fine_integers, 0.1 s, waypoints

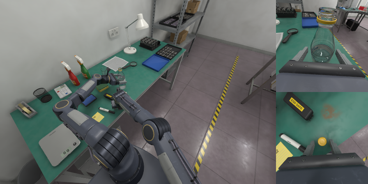R 312 463 17, 12 31 -94, 83 -56 -8, 52. L 505 604 99, 87 -30 -40, -32 -95 0, 96. Camera 32 53 744, 51 41 -76, 62 -78 0
31180,46255,1706,-25682,-13400,-3671,5176,50486,60400,9916,24549,-4097,16058,9607

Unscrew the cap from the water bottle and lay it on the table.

31372,46246,3936,-25673,-13404,-3696,5205,48109,61280,10012,24512,-4193,15911,9607
